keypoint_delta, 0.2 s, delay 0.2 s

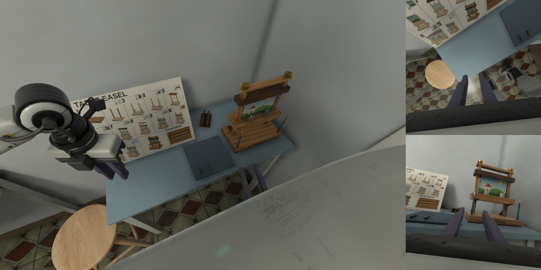R 187 581 269, -21 -25 94, 98 0 22, 50. L -248 426 180, 0 100 0, 100 0 1, 30. Base. Head -23 53. Camera 1352, 0 80 61, 100 0 0

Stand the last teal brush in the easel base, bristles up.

done
